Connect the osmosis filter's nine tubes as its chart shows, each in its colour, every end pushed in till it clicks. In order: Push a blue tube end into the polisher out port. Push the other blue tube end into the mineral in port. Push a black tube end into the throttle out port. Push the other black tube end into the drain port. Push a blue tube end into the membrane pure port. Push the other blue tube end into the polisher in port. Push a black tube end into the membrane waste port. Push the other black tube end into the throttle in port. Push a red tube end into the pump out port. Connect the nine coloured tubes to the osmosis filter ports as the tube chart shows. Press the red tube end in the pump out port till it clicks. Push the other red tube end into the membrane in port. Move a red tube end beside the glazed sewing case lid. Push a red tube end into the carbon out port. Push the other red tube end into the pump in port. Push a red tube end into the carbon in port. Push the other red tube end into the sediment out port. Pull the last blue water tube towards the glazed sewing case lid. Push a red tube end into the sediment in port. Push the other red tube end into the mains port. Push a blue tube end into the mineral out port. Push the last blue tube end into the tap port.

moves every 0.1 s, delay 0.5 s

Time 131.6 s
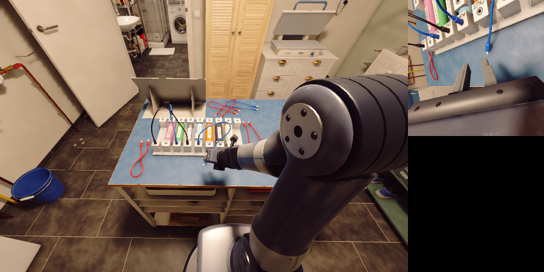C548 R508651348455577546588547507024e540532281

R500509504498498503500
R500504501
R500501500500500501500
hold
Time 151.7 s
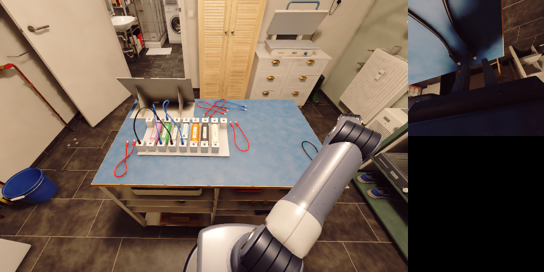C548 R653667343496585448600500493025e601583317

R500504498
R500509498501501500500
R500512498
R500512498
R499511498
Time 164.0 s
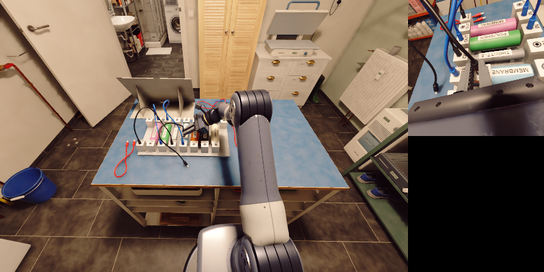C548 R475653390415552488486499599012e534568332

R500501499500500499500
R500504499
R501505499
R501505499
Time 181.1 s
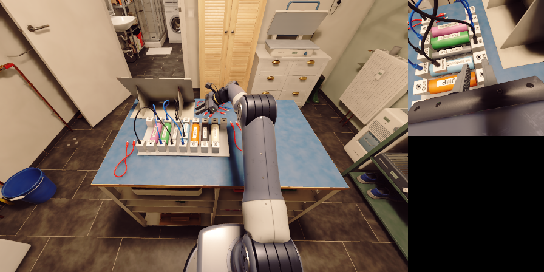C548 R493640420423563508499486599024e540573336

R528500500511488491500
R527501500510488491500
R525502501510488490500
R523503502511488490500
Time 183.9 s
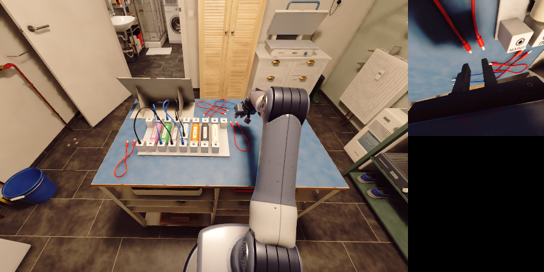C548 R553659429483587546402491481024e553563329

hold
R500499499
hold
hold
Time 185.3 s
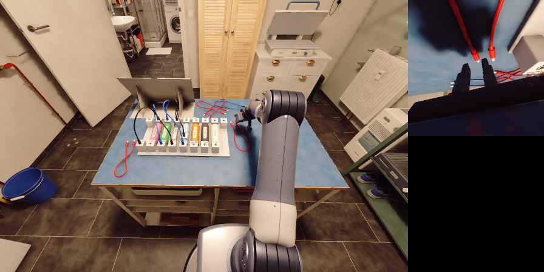C548 R555668429485584551404500472024e555567332

R500511500496501498500
R500509499
R499508499499500500500
R500506499
R500504499
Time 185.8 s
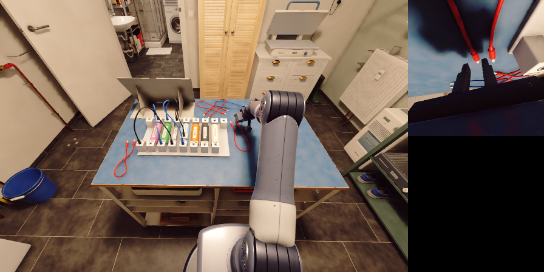C548 R555669430486586550404500473024e554569333

R500502499
hold
hold
R500499499500500500475
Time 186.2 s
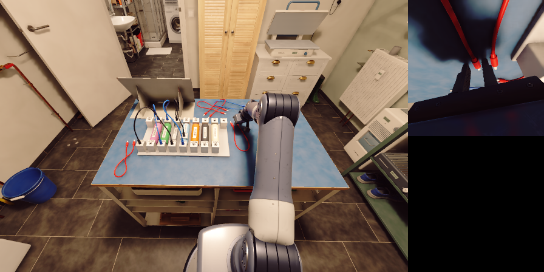C548 R555674430487588546404500474024e554572335

hold
hold
hold
hold
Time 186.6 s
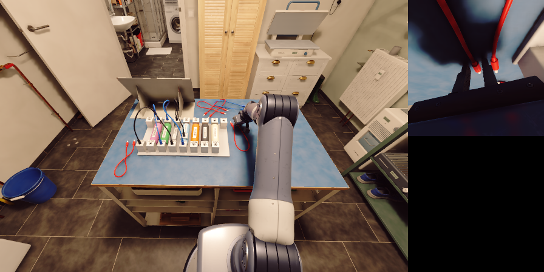C548 R555675430487588546404500474024e554572335

hold
hold
hold
R501495499
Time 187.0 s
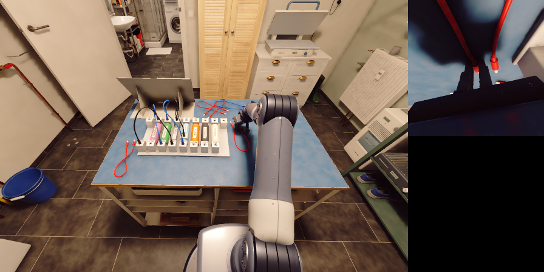C548 R555675430487588546404500474012e554572335

R501490498501499499500
R501481496501498498500
R500473494501496497500
R500464493501494494500
R500459492501491492500
R499456492501489490500
R499456492501488488500
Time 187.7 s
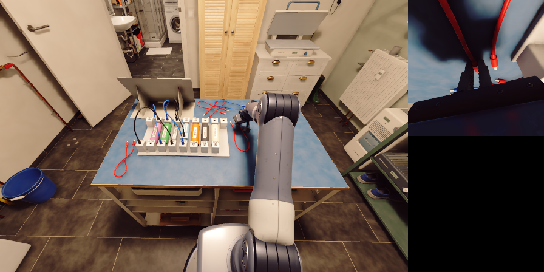C548 R555672429488588547404501473012e554571334

R498459493500487487500
R498460494500487487500
R498461494500488487500
R499462494499488486500
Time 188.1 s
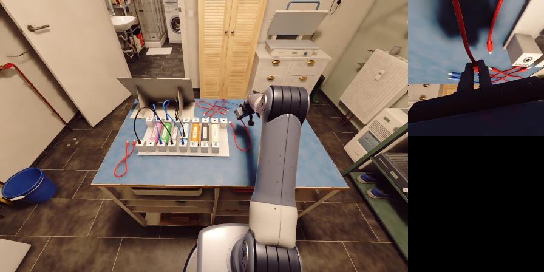C548 R555657427491588547408511462012e552562328

R499464494499488485500
R498464495499489485500
R497465494499490485500
R497465494498490485500
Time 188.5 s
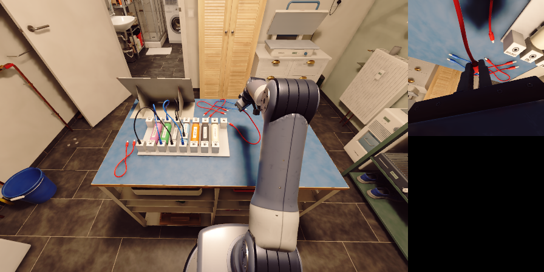C548 R554639424499588547421528446012e549553320

R496465492498490485500
R495466491498490485500
R493466490498491484500
R491468489497491484500
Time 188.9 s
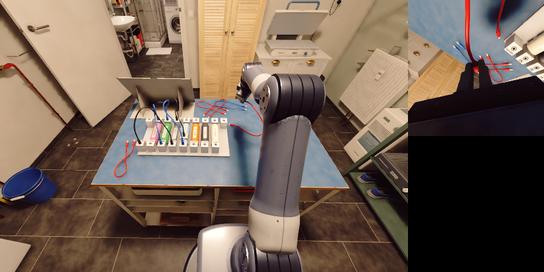C548 R553623422510588546440543433012e545548314

R490469487497491484500
R488469485496491484500
R485470482496492484500
R483473481496492484500
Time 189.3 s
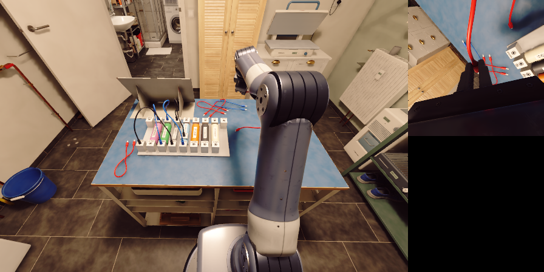C548 R551608419523585547462552423012e541544309

R480475478496491485500
R478477476495491485500
R475480474495491485500
R472483472495491485500
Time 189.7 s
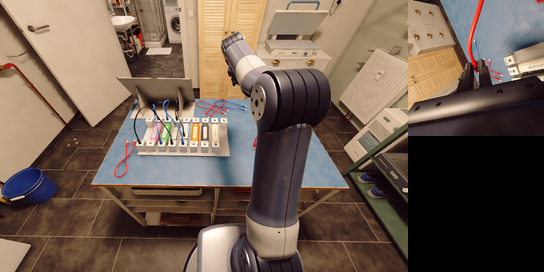C548 R546595414537580547487554417012e537541303

R469486469494490486500
R467489468494489486500
R466493468495488487500
R465496467495488488500
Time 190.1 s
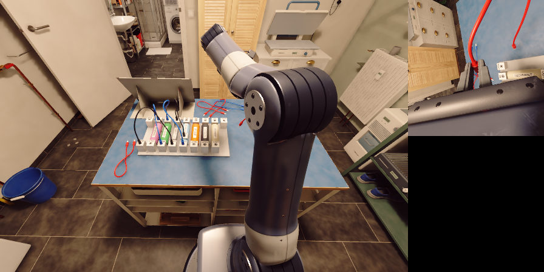C548 R537584405548573548511549414012e533537296

R464499466495488488500
R464501466495487488500
R464504467495487488500
R464506467496487488500
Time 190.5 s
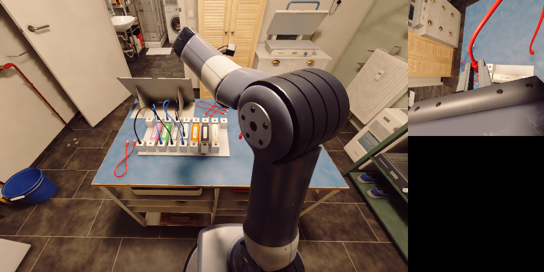C548 R522579391556566551535538414012e529534287

R464509469496487488500
R466511469496487488500
R471513473496489490500
R477513478497491492500
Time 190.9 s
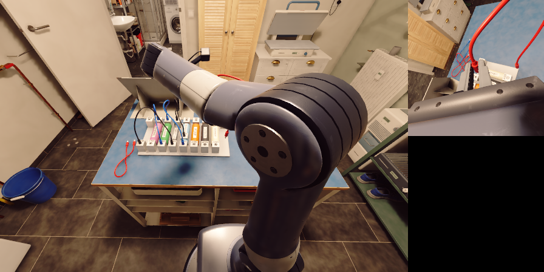C548 R506579377557559558557523421012e527532279

R484511485498494495500
R491507491499496497500
hold
R501501499
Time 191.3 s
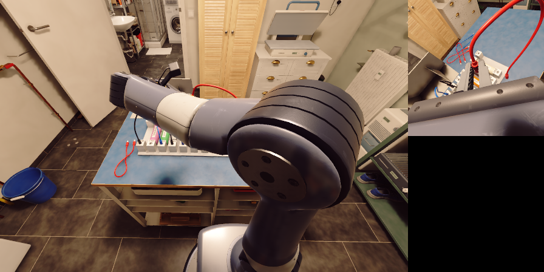C548 R491583363555552566574507433012e524532274

R501500500499500500500
hold
hold
hold
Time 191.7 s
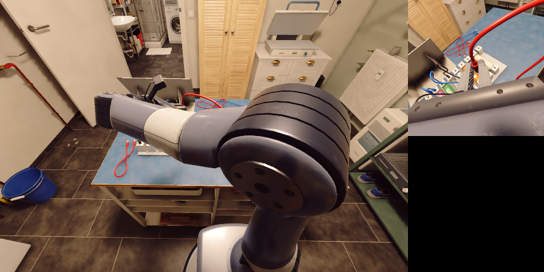C548 R484587357553549569580500440012e522532272

hold
R502500500
R503500500
hold
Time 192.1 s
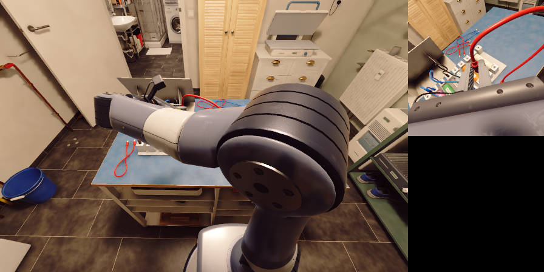C548 R484587357552550569580499440012e522532272

hold
hold
hold
hold
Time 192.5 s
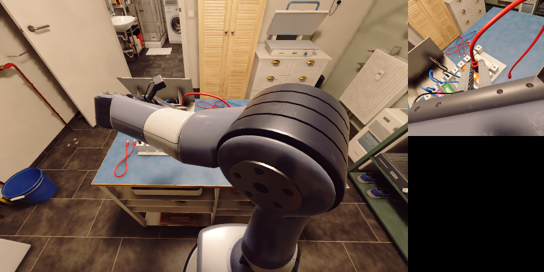C548 R484587357553550569580499440012e522532273

hold
hold
hold
hold
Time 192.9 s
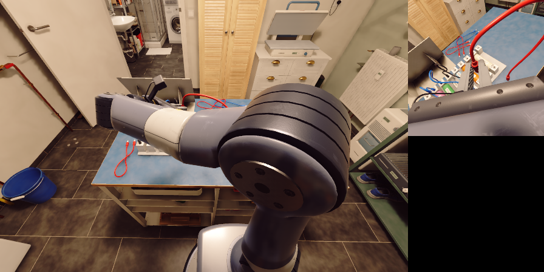C548 R485587357553550569580499440012e522532272

hold
hold
hold
hold
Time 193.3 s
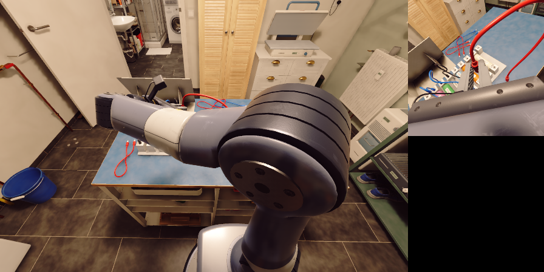C548 R485587357553550569580500440012e522532272

hold
hold
hold
hold
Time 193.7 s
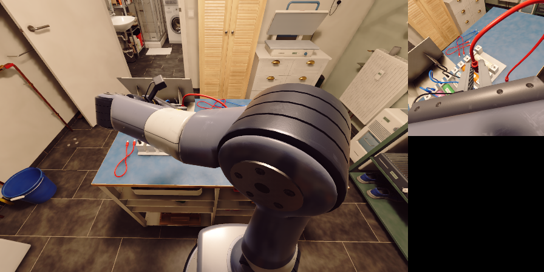C548 R485587357553550569580499440012e522532272

hold
hold
hold
R503504499
R505510498
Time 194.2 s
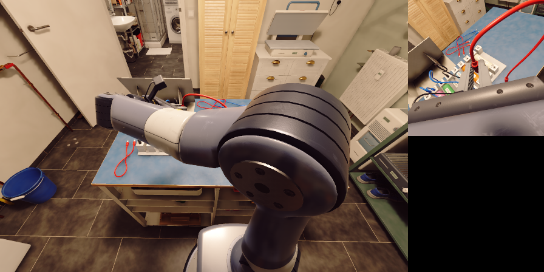C548 R485587357553550569580499440012e522532272

R506520498
R507529498
R507536498
R507541497500500500500
R505544498
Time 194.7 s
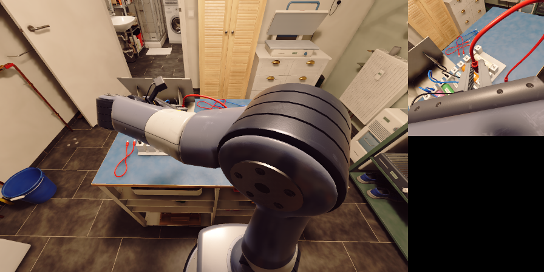C548 R485589357553550569580499440012e522532272

R503545499500500500500
R501544500
R499543501
R496543504500500500500
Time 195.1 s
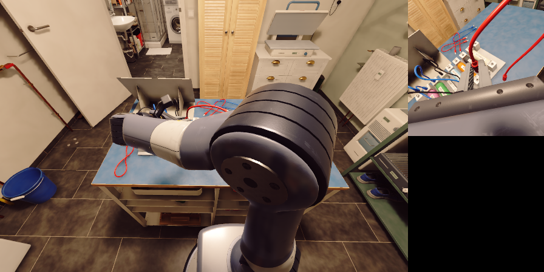C548 R488602356553550569580500440012e520533274

R493541508
R488536512
R484531515
R483525516
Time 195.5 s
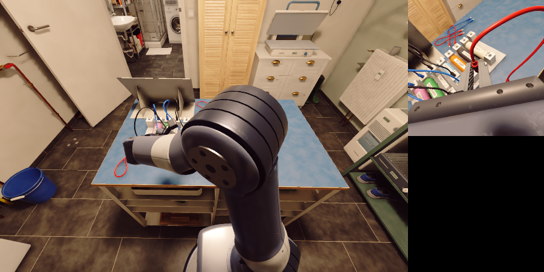C548 R488622356553549569580499439012e512536279

R485519515
R490512510
R495507505
R498503501
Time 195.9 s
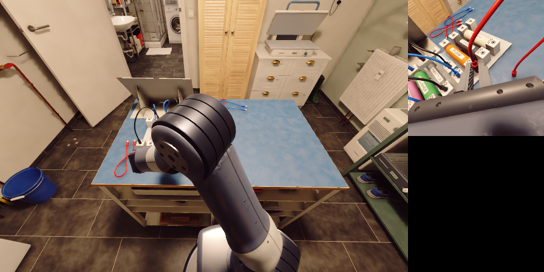C548 R484639360553549569579499439012e500544288

hold
hold
hold
hold
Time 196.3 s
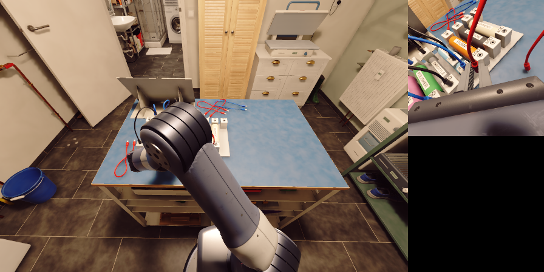C548 R478647365553549569579499439012e492552294

hold
hold
R506500504
R512501510
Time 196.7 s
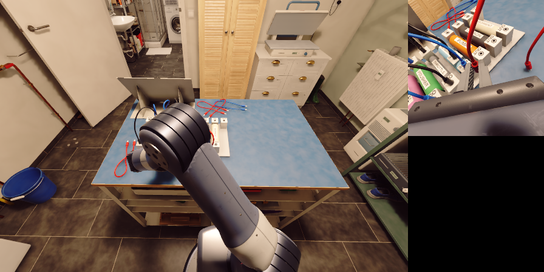C548 R478648366553549569580500439012e492553295

R518502516501500500500
R522502519
R523503519
R520504517
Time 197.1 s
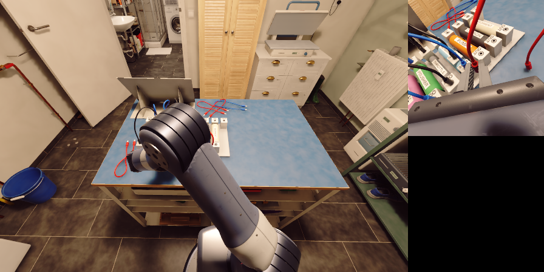C548 R478648366553549569580500439012e492553295

R513505511
R507505505
R502502501501500500500
R501500499
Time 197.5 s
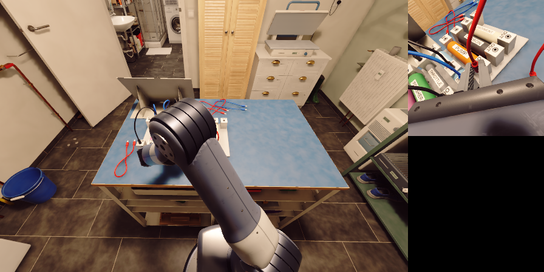C548 R486649373553549569579500439012e495553298

hold
hold
hold
hold
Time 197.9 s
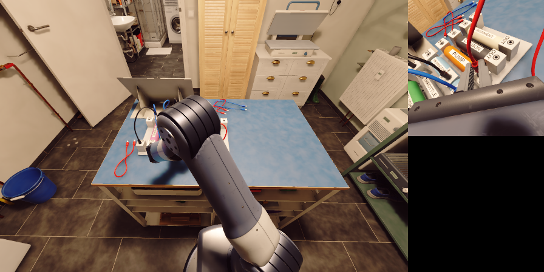C548 R490651378553549569579500439012e497554302

hold
R500499500
hold
hold
